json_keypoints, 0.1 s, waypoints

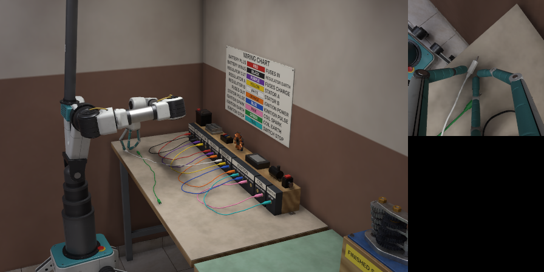R 353 184 30, -9 34 -93, 97 25 0, 16, tips 0 -26 199, 8 5 199, -8 4 199. Base. Camera -430 -2183 997, 44 83 -34, 88 -47 0
{"arm": {"points": [363.6, 142.4, 142.0, 335.0, 179.2, 29.9, 370.3, 188.1, 29.8], "thumb": [0.0, -26.4, 199.2], "index": [7.6, 4.6, 199.3], "middle": [-7.5, 4.0, 199.3]}, "base": [0.0, 0.0, 0.000]}

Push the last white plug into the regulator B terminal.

{"arm": {"points": [360.5, 147.3, 120.6, 332.0, 184.4, 8.6, 367.6, 193.3, 8.5], "index": [7.6, 4.7, 199.2], "middle": [-7.7, 4.0, 199.3]}, "base": [0.2, -0.1, 0.000]}
